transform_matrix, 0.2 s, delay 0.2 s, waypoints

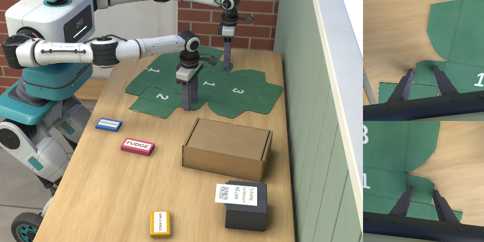R 566 21 795, 1 8 -100, -11 -99 -8, 54. L 612 369 795, 2 -7 -100, 20 -98 7, 55. Base. Camera 1068 -1587 1869, -26 78 -57, 95 32 1
right matrix: 0.994 -0.110 0.012 0.566 -0.111 -0.991 0.079 0.021 0.003 -0.080 -0.997 0.795; gripper: 0.054
left matrix: 0.979 0.203 0.022 0.612 0.204 -0.976 -0.072 0.369 0.006 0.075 -0.997 0.795; gripper: 0.055
base: 0.000 0.000 0.000

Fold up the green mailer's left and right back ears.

right matrix: 0.997 -0.072 0.009 0.588 -0.072 -0.993 0.088 -0.030 0.003 -0.089 -0.996 0.795
left matrix: 0.994 0.109 0.006 0.606 0.109 -0.991 -0.084 0.312 -0.003 0.084 -0.996 0.795; gripper: 0.054
